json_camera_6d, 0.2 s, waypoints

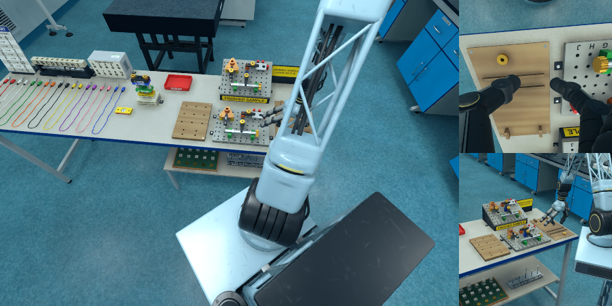R 284 -125 969, -2 52 85, -97 -21 10, 45, tips 0 -35 176, 30 124 157, 0 33 178, -30 124 157. Camera 878, 0 -53 -85
{"arm": {"position": [0.284, -0.125, 0.969], "rotation": [-0.228, 0.828, -0.512, -0.973, -0.205, 0.102], "gripper": 0.045, "thumb": [0.000, -0.035, 0.176], "index": [0.030, 0.124, 0.157], "middle": [0.000, 0.033, 0.178], "ring": [-0.030, 0.124, 0.157]}}

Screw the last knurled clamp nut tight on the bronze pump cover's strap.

{"arm": {"position": [0.336, -0.096, 0.981], "rotation": [-0.123, 0.842, -0.525, -0.992, -0.105, 0.064], "gripper": 0.045, "thumb": [0.000, -0.035, 0.176], "index": [0.030, 0.125, 0.157], "middle": [0.000, 0.033, 0.178], "ring": [-0.030, 0.125, 0.157]}}
